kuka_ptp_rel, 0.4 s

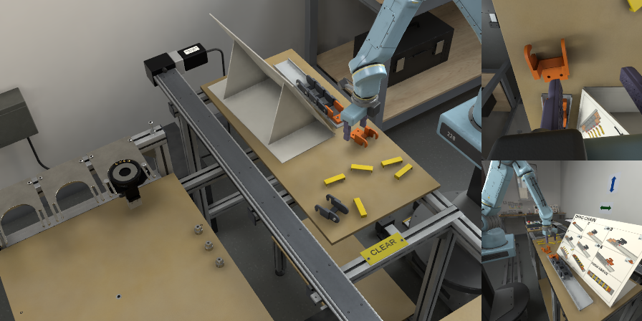R joints 38 31 13 128 -24 27 -121, 409 -179 74, 0 0 -100, 97 24 0, 60. Torso joints 520. Base. Camera 1260 767 1272, -30 -62 -73, -86 50 -7

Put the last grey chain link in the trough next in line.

PTP_REL {A1 -15.41, A2 3.82, A3 -1.43, A4 -9.48, A5 1.16, A6 6.20, A7 7.61}
